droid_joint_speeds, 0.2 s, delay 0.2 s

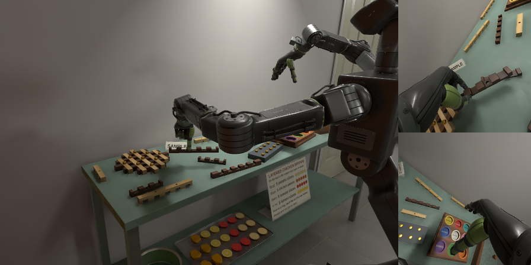R joints 117 36 -84 109 -98 93 -108, 463 -103 328, 1 0 -100, 100 0 1, 96, tips 15 -12 123, 21 106 124, 4 106 125, -13 107 122, -28 104 102. L joints 60 70 -57 85 94 -59 -23, 525 402 88, -1 -1 -100, -85 52 0, 6, tips 15 -32 124, 16 -61 125, 6 -45 63, -10 -42 57, -22 -41 51. Torso joints 414. Base. Camera -297 968 484, 76 -57 -32, -60 -80 0

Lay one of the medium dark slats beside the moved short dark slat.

[0.00, 0.00, 0.00, 0.00, 0.00, 0.00, 0.00, 0.00, 0.000, 0.000, 0.000, 0.000, 0.000, 0.000, 0.000, 0.000, 0.000, 0.000, 0.000, 0.000, 0.000, 0.000, 0.000, 0.00, -0.39, -0.03, 0.01, -0.01, -0.12, -0.26, 1.00, 0.000, 0.000, 0.000, 0.000, 0.000, 0.000, 0.000, 0.000, 0.000, 0.000, 0.000, 0.000, 0.000, 0.000, 0.000, 0.000, 0.000, 0.000, 0.00]
